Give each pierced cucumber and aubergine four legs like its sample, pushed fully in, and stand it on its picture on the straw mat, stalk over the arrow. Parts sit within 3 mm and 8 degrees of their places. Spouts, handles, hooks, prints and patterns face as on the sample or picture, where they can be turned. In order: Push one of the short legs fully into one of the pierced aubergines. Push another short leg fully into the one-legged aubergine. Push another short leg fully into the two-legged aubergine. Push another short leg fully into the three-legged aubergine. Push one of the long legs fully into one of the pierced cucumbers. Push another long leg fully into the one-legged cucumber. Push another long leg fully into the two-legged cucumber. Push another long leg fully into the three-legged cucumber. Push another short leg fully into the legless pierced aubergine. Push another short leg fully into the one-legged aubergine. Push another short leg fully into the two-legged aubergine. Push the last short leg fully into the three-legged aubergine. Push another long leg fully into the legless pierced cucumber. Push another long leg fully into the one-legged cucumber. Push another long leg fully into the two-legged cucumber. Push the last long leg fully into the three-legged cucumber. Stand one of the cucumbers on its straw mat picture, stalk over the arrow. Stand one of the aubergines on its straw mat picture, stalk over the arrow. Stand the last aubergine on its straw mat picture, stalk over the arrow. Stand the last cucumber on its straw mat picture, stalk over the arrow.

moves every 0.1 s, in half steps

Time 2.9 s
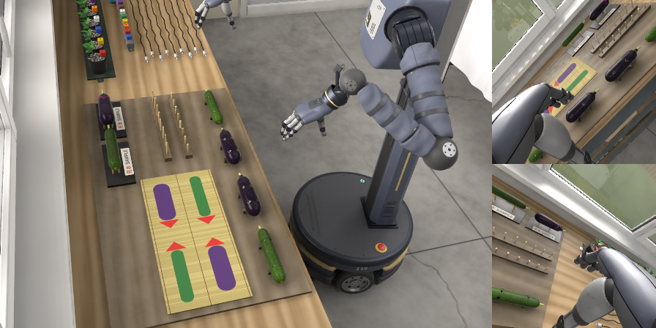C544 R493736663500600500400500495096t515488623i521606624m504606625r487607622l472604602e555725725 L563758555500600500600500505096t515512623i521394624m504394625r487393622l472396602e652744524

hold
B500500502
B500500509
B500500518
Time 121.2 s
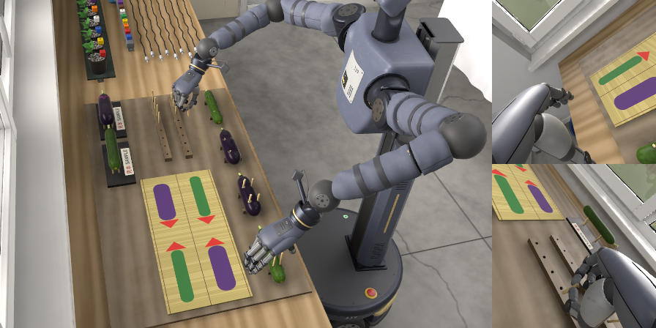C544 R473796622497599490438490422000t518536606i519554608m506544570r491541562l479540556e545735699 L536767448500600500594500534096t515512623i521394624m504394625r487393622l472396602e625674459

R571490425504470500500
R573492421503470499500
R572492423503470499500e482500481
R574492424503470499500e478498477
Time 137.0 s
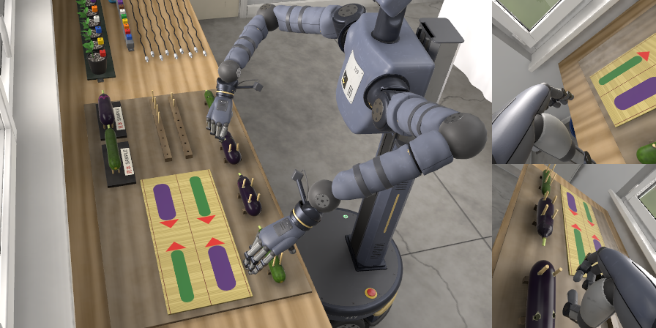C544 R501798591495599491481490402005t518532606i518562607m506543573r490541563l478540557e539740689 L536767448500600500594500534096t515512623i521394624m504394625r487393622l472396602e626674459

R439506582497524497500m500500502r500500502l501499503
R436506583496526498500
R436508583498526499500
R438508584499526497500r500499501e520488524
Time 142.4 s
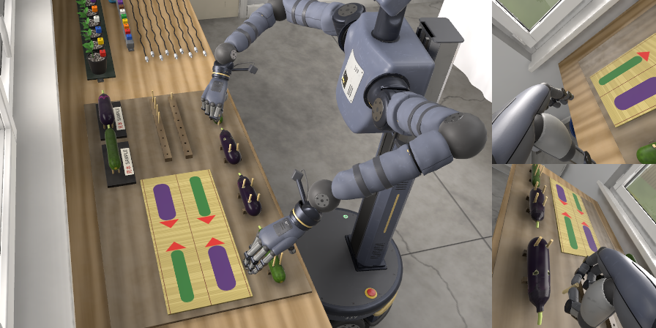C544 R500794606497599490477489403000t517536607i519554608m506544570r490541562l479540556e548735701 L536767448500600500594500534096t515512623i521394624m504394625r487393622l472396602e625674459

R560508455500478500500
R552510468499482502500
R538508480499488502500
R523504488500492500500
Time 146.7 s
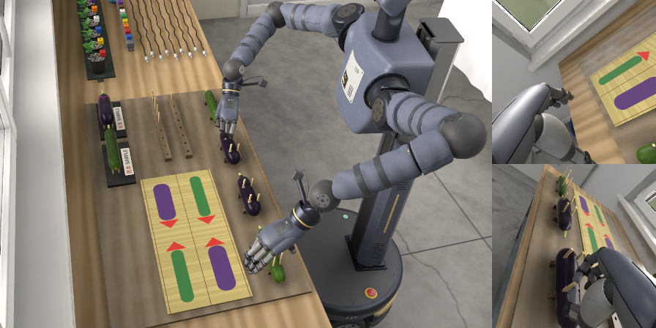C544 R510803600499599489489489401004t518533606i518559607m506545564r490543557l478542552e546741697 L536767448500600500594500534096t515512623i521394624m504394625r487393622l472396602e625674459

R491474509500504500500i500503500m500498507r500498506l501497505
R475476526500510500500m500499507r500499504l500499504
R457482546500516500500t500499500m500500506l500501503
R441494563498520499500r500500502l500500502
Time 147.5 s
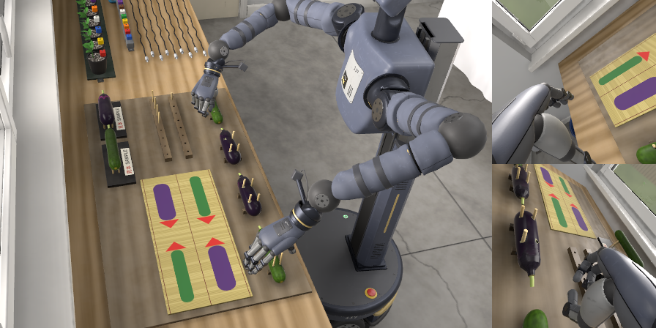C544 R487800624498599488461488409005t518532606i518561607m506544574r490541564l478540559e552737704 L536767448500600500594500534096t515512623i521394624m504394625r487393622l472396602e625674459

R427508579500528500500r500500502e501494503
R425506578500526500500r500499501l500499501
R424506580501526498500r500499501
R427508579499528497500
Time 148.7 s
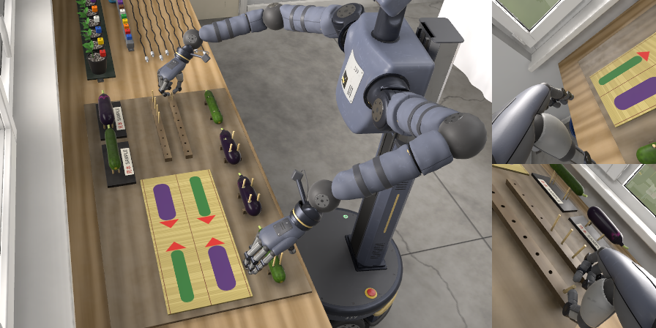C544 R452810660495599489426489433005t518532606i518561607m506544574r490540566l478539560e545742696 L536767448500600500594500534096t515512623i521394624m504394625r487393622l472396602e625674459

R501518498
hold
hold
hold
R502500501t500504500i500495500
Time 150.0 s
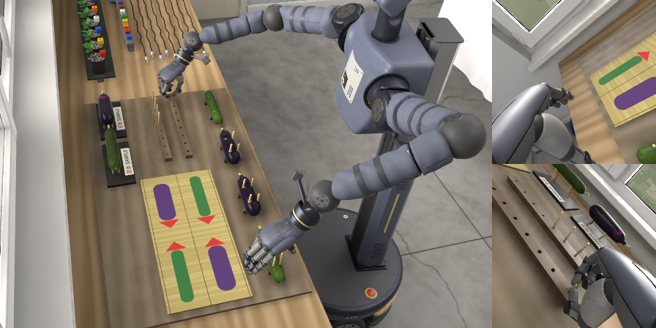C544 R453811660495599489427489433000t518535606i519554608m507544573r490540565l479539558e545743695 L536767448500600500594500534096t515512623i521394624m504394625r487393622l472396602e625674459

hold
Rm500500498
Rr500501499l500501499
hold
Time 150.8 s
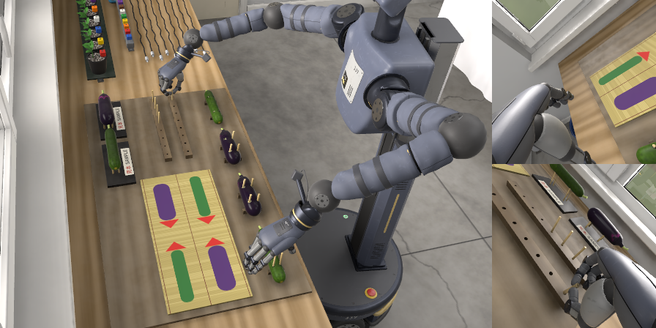C544 R453807659495599489427489433000t518536606i519554608m507544570r491541562l478540556e546742697 L536767448500600500594500534096t515512623i521394624m504394625r487393622l472396602e625674459

R519452493500492500500
R529448480500486500500
R544456461502480501500
R554470443502478501500
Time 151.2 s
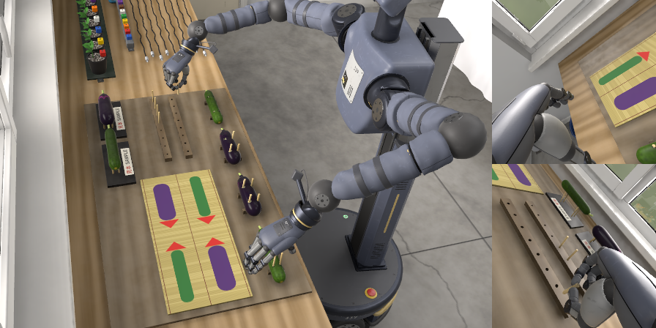C544 R461798653495599489435489425000t518536606i519554608m507544569r491541562l478540556e549737702 L536767448500600500594500534096t515512623i521394624m504394625r487393622l472396602e625674459

R561484429502476501500e512482517
R563492423503474499500
R565494420501474498500
R563494419500474500500
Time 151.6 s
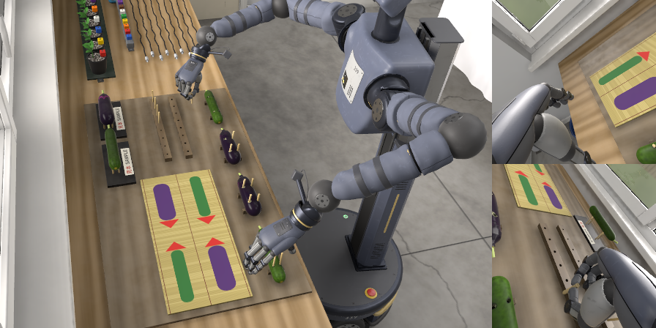C544 R475795637497599490450490414000t518536606i519554608m507544569r491541562l478540556e551734704 L536767448500600500594500534096t515512623i521394624m504394625r487393622l472396602e625674459

R563496419502476501500
R563496419502476501500
R563494419502474501500
R565494420500474500500e484500486
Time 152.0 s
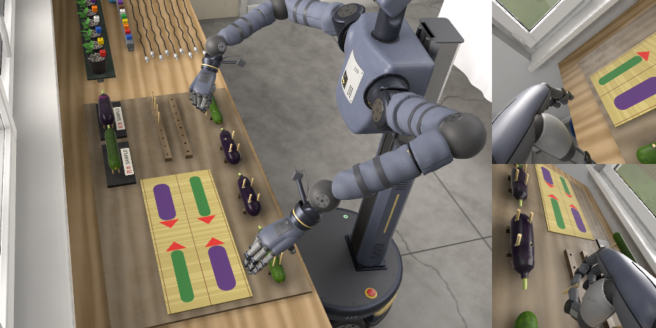C544 R489794619498600492468491406000t518536606i519554608m507544569r491541562l478540556e550735703 L536767448500600500594500534096t515512623i521394624m504394625r487393622l472396602e625674459

R564498426500476500500
R562502436503476499500
R560506450503478499500
R554508463500482500500
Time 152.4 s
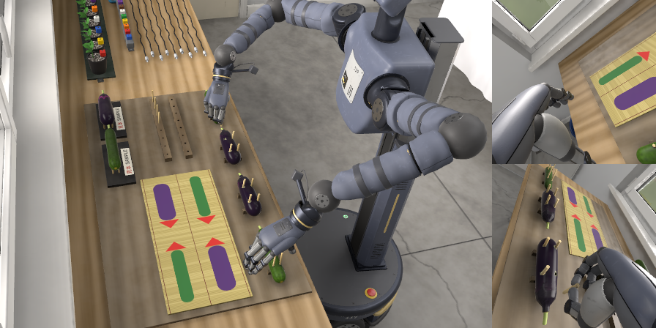C544 R502795606499600493484493402000t518536606i519554608m507544569r491541562l478540556e547736700 L536767448500600500594500534096t515512623i521394624m504394625r487393622l472396602e625674459

R540508479500486500500
R525506489500490500500
R511504496
hold
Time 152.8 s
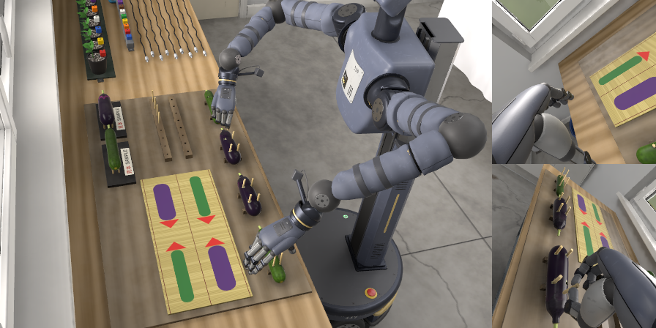C544 R507796604499600493490493401000t518536606i519554608m507544569r491541562l478540556e546737699 L536767448500600500594500534096t515512623i521394624m504394625r487393622l472396602e625674459

hold
R499500493499500502500
R498500486498500505500
R497502477496500509500
R494504473494500508500
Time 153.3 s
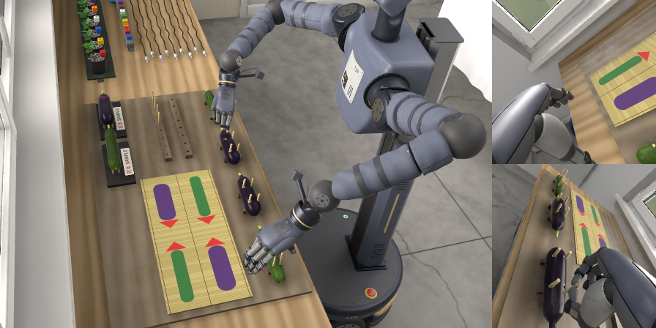C544 R506796602497600491490491401000t518536606i519554608m507544569r491541562l478540556e546738698 L536767448500600500594500534096t515512623i521394624m504394625r487393622l472396602e625674459

R496506479495500506500
R497508488498500505500
R498510495
R498512499
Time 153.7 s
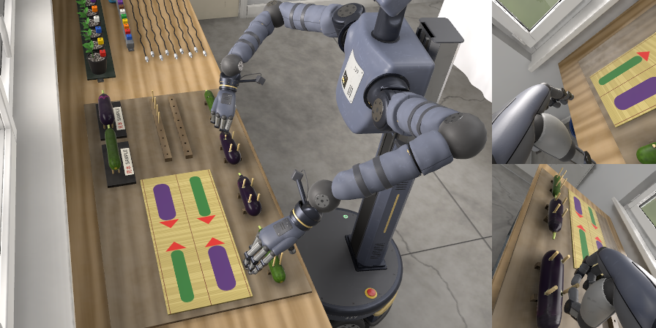C544 R505798598492599489491488401000t518536606i519554608m507544569r491541562l478540556e545740696 L536767448500600500594500534096t515512623i521394624m504394625r487393622l472396602e625674459

R500510500
R500508500
hold
hold
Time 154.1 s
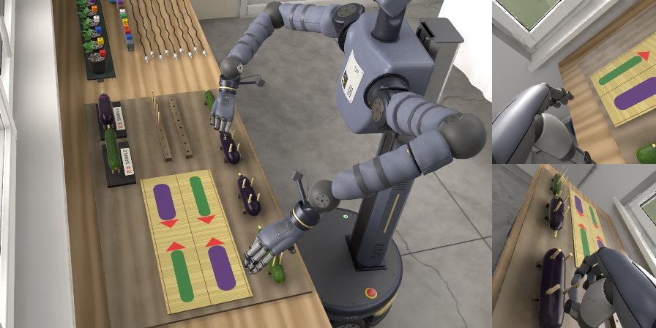C544 R505800598492599489491488401000t518536606i519554608m507544569r491541562l478540556e545741696 L536767448500600500594500534096t515512623i521394624m504394625r487393622l472396602e625674459

hold
Rt501507497i501494497
R499502502t503515492i503487491m500500499r499500499l501500499
R499504502t503522486i504481485m500500497r499500497l500500498
R500506500i505480485e498498499
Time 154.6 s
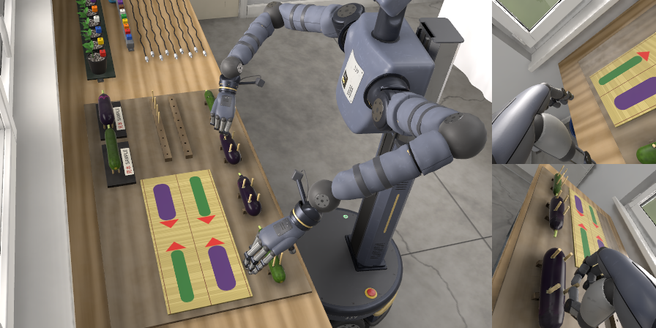C544 R505800598492599489491488401000t518537606i519554608m507544568r490541561l479540555e545741696 L536767448500600500594500534096t515512623i521394624m504394625r487393622l472396602e625674459

R500510500t504522485m500500497r500501497l500501498e496496498
R500512500m500500497r500501497l501501498
R500512500l501501498
R499514502i505479484m500501498r500501498l500501498
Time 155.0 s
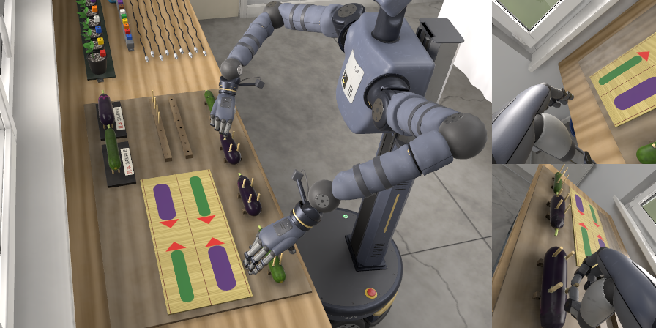C544 R505802598492599489491488401000t518537606i519554608m507544565r490542558l478541553e545740696 L536767448500600500594500534096t515512623i521394624m504394625r487393622l472396602e625674459

R499514502
R502516501
R501520503
R499522502
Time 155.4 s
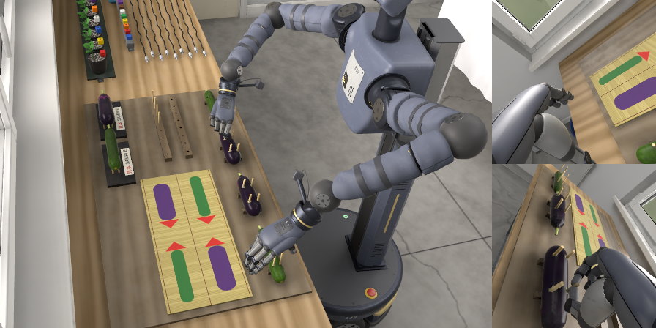C544 R505803598491599488491487401000t518537606i519554608m507545563r490542556l478542551e545741696 L536767448500600500594500534096t515512623i521394624m504394625r487393622l472396602e625674459

R502522501
R503522503
R503524503
hold
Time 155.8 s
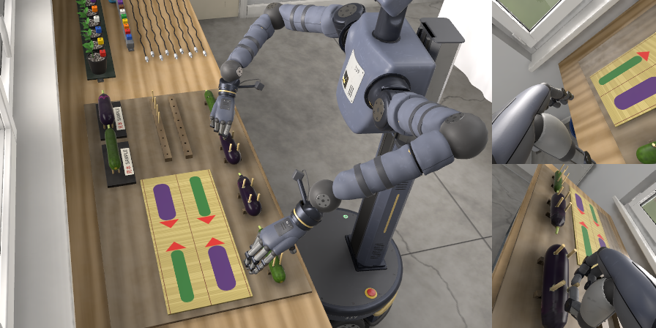C544 R504803598491599488491487401000t518537605i519554608m507545563r490542556l478542551e545742695 L536766448500600500594500534096t515512623i521394624m504394625r487393622l472396602e625674459

R501526503
hold
R503524503
Rt503521487m500500499r500501499
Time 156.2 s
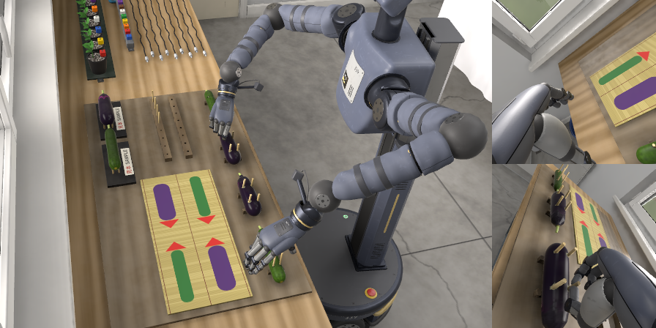C544 R504804598491599488491487401000t518538605i519554608m507545563r490542556l478542551e545742695 L536767448500600500594500534096t515512623i521394624m504394625r487393622l472396602e625674459

Rt502517491i504483489
R505516502t500506497i501494497m500501500r499500500
R504514502t500499500i500501500m500500501r500499501
R502508501500500500500t500498500i500502500
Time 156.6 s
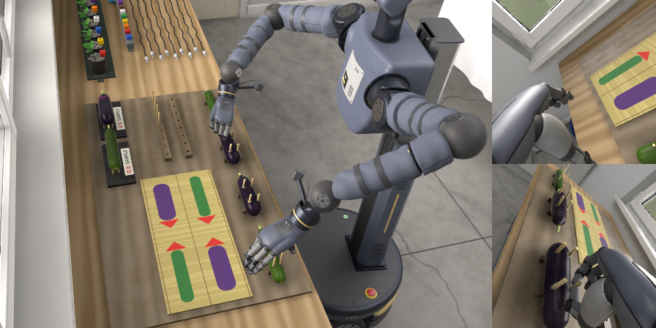C544 R504805598492599489491488401000t518537604i519555608m507545563r490542556l478542551e545742695 L536767448500600500594500534096t515512623i521394624m504394625r487393622l472396602e625674459

R498498499t501496502i500503500
R498488499t500495502i499504500
R498484499t500497500
R497478503500502500500t499499500i499504500m500499504r500499504l500500502
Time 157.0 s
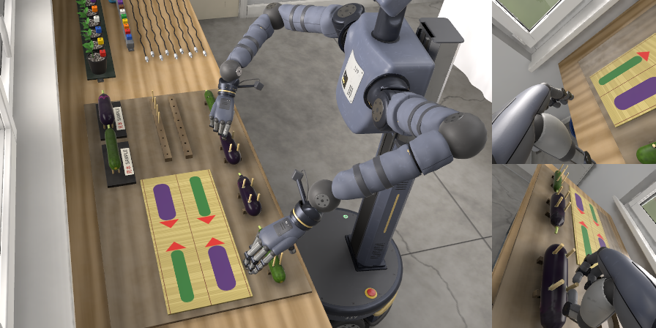C544 R504803598491599488490487401004t518533606i518559608m507545564r490542557l478542551e545742696 L536767448500600500594500534096t515512623i521394624m504394625r487393622l472396602e625674459

R489474506500506500500m500499507l501498505
R468476516498514499500m500499507l501497504
R449480525498524499500m500500506r500498504l501498504
R430490534500532500500m500499503l500500503
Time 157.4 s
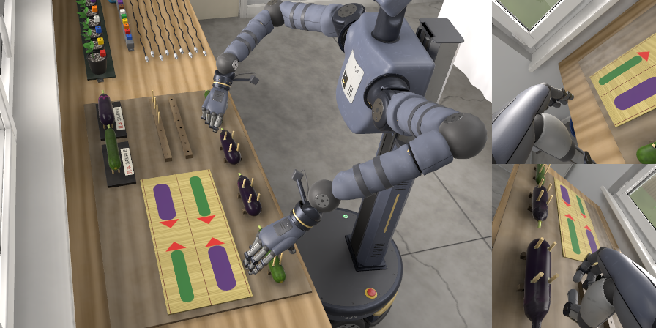C544 R496798602490599489477487404004t517533606i518562608m507543572r490540562l479539556e545739697 L536767448500600500594500534096t515512623i521394624m504394625r487393622l472396602e625674459

R417496537500536500500t500499501m499500502r500499503
R412500539498536499500m499500501r500500502l500500502
R412500539498538499500m500501501e487492490
R414500540500538500500r500501501
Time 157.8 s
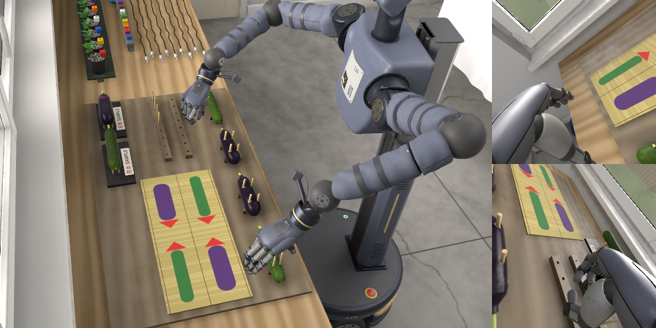C544 R479798609489599490454486412005t517532607i518562608m506543573r490539565l478539559e544738696 L536767448500600500594500534096t515512623i521394624m504394625r487393622l472396602e625674459

R412498539500538500500r500501501
R413500537500538500500l500500501
R414500540500538500500
R416500539500538500500
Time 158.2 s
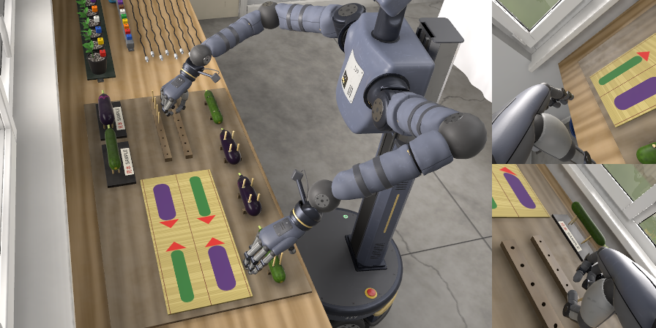C544 R457798619488599494429487431006t517532607i518562608m507544574r490540566l478539560e540739691 L536767448500600500594500534096t515512623i521394624m504394625r487393622l472396602e625674459

R423504535500534500500
R440514526500526500500
R459526517501518503500
R481532509
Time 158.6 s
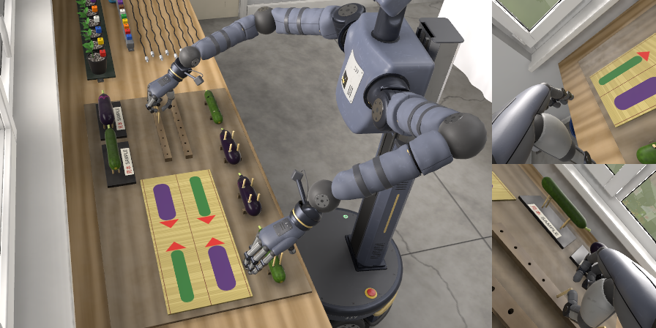C544 R446802624487599496418487445006t517532607i518562608m507544574r490540566l478539560e536740685 L536767448500600500594500534096t515512623i521394624m504394625r487393622l472396602e625674459

R494532504
R498526499500500500500
R500518500
hold
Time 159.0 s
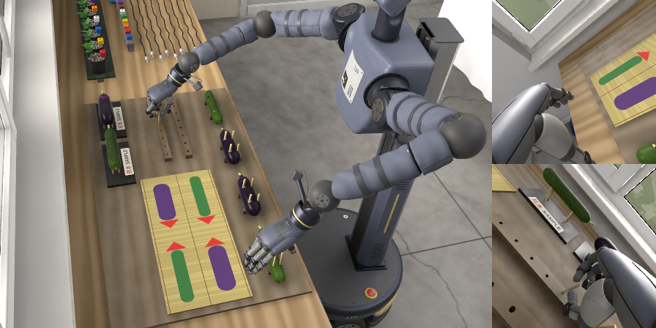C544 R445807624487599496418487445006t517532607i518562608m507544574r490540566l478539560e536743683 L536767448500600500594500534096t515512623i521394624m504394625r487393622l472396602e625674459

hold
R500500500
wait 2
R499498502
R499496502
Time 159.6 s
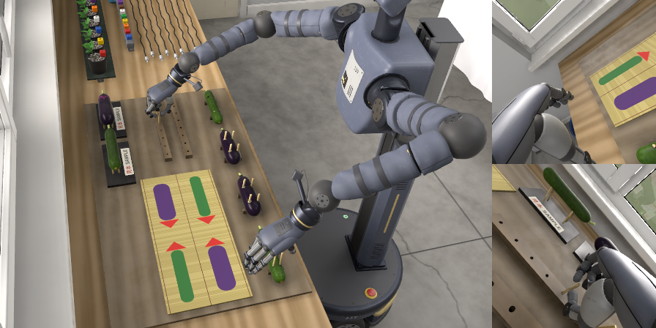C544 R445806624486599496418487445006t517532607i518562608m507544574r490540566l478539560e536743683 L536767448500600500594500534096t515512623i521394624m504394625r487393622l472396602e625674459

hold
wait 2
Rt500505500i501495500
hold
Ri501495500
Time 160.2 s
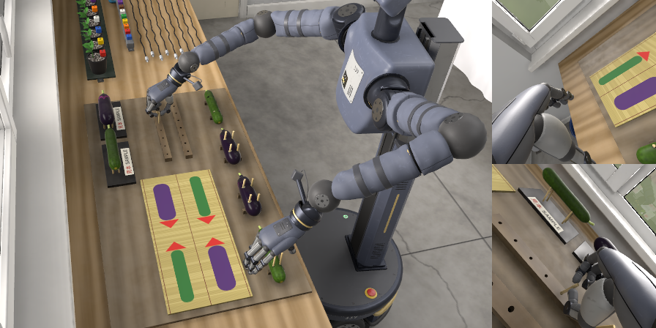C544 R445806625486599496418487445002t517534607i518559608m507544574r490540566l478539560e536743683 L536767448500600500594500534096t515512623i521394624m504394625r487393622l472396602e625674459

Ri500495500
Ri500495500
Rt500501500i500495500
Rt500499499i500499499l501500499
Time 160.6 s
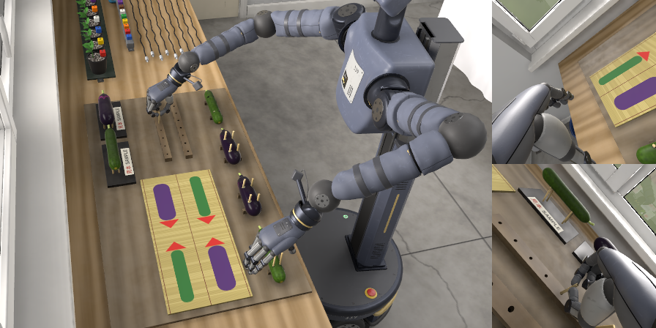C544 R445806625486599496418487445000t517536607i519554609m507544574r490540566l478539560e536743683 L536767448500600500594500534096t515512623i521394624m504394625r487393622l472396602e625674459

Rt500500498m500500498r500500498l501500498
Rt501503498i501497498m500500497r500500497
Rm500500497l500500498
Rl500500498
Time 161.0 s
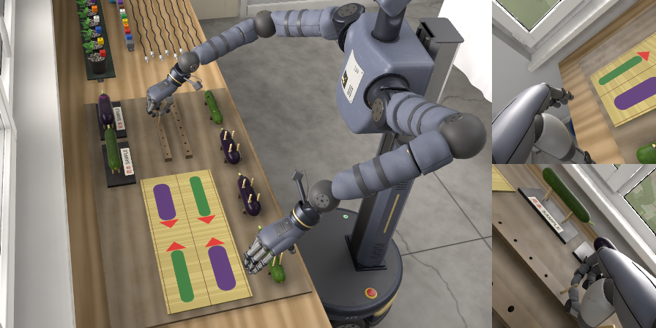C544 R445806625486599496418487445000t518536606i519553608m507544571r490540563l479539558e536743683 L536767448500600500594500534096t515512623i521394624m504394625r487393622l472396602e625674459

Rt500502500m500500499r500501499
Rm500500499
hold
R500498500
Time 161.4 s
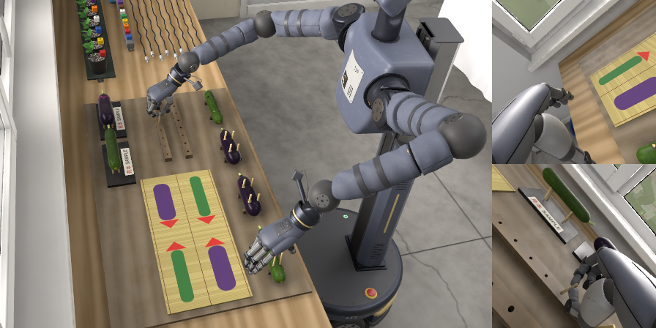C544 R445806625486599496418487445000t517536607i519553608m507544570r490541562l479540556e536743683 L536767448500600500594500534096t515512623i521394624m504394625r487393622l472396602e625674459

hold
hold
hold
Rt500501500i500499500
Rt500500499i500499500
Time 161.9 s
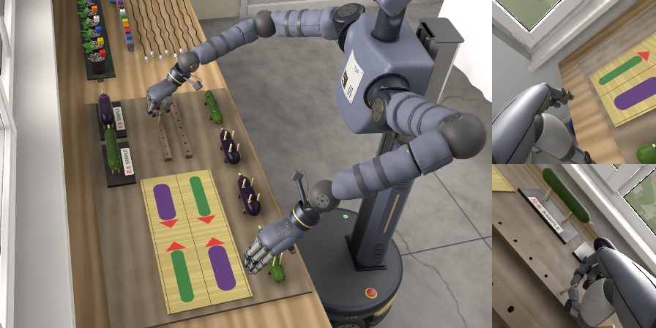C544 R445806625486599496418487445000t517536607i519553608m507544570r490541562l479540556e536743683 L536767448500600500594500534096t515512623i521394624m504394625r487393622l472396602e625674459

Rt500498500i500502500
Rt500497500i500503500
Rt500496501i500504499
Rt500496500i499507500m500500501r500500501l500500501
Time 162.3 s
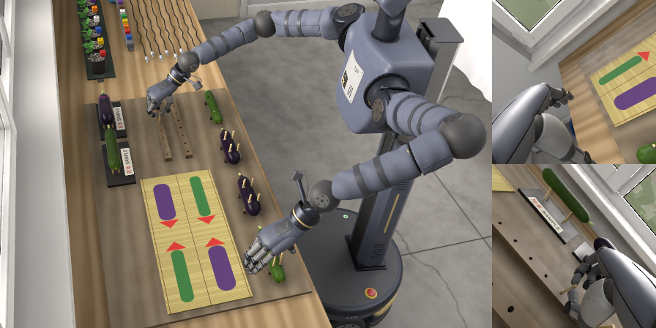C544 R445806625486599496418487445001t517533607i519556608m507544570r490541562l479540556e536743683 L536767448500600500594500534096t515512623i521394624m504394625r487393622l472396602e625674459

Rt500499500i499506500m500500503r500500502l500500502
hold
Rm500500503r500500502l500500502
hold
Rr500499501
hold
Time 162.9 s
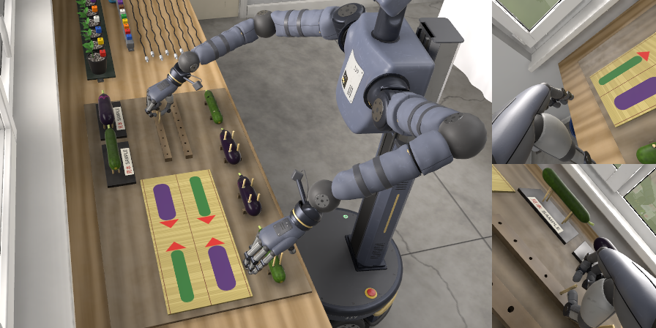C544 R445806625486599496418487445005t517532607i518562608m507544574r491540565l479539559e536743683 L536767448500600500594500534096t515512623i521394624m504394625r487393622l472396602e625674459

hold
R504500500r500500501
R506500501
hold
hold
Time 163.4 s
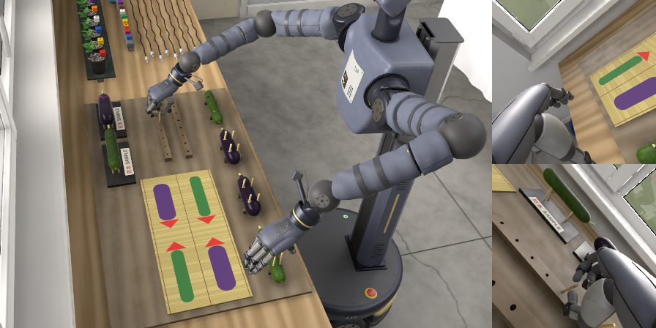C544 R446806625486599496418487445005t517532607i518562608m507544574r491540566l479539559e536743684 L536767448500600500594500534096t515512623i521394624m504394625r487393622l472396602e625674459

hold
Rt500505500i500495500
hold
Ri500495500
Ri500495500
